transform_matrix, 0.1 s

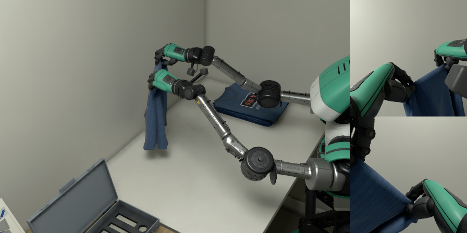R 832 -149 416, 67 -24 -71, 74 7 67, 0, tips 11 43 122, 22 57 125, 4 60 127, -13 52 122, -28 53 109. L 790 7 416, 54 -52 -66, -74 7 -67, 0, tips 20 -44 123, 21 -59 127, 4 -56 125, -12 -50 119, -28 -51 109. Base. Camera 295 1366 1255, 25 -78 -57, -96 -28 -4
right matrix: 0.114 0.737 0.666 0.832 0.968 0.070 -0.243 -0.149 -0.226 0.672 -0.705 0.416; gripper: 0.000; thumb: 0.011 0.043 0.122; index: 0.022 0.057 0.125; middle: 0.004 0.060 0.127; ring: -0.013 0.052 0.122; little: -0.028 0.053 0.109
left matrix: -0.393 -0.742 0.543 0.790 -0.853 0.073 -0.517 0.007 0.344 -0.666 -0.661 0.416; gripper: 0.000; thumb: 0.020 -0.044 0.123; index: 0.021 -0.059 0.127; middle: 0.004 -0.056 0.125; ring: -0.012 -0.050 0.119; little: -0.028 -0.051 0.109
base: 0.000 0.000 0.000

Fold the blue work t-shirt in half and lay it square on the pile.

right matrix: 0.112 0.735 0.668 0.831 0.968 0.070 -0.239 -0.151 -0.223 0.674 -0.704 0.417; thumb: 0.020 0.075 0.104; index: 0.020 0.037 0.116; middle: 0.005 0.046 0.120; ring: -0.013 0.052 0.121; little: -0.028 0.054 0.109
left matrix: -0.393 -0.741 0.545 0.789 -0.854 0.074 -0.515 0.005 0.342 -0.667 -0.662 0.417; thumb: 0.021 -0.076 0.104; index: 0.019 -0.034 0.115; middle: 0.005 -0.045 0.120
base: -0.001 -0.016 -0.097
